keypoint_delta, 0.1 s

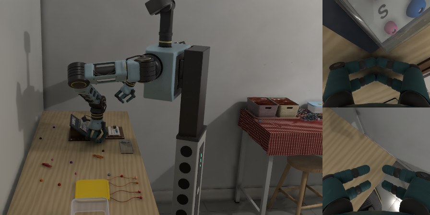R -200 682 2360, -32 91 28, 66 0 75, 21, tips 19 -19 109, 19 18 109, -19 18 109, -19 -18 109. L -286 771 1890, -1 100 1, 47 0 88, 0, tips 19 6 109, 19 -7 109, -19 -9 108, -19 9 108. Base. Camera 765, 2 29 96, 100 -6 0

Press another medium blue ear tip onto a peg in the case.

R500500500t500500500i500500500m500500500r500499500 L498501501499501500499501500t500499500i500502499m500501500r500499500
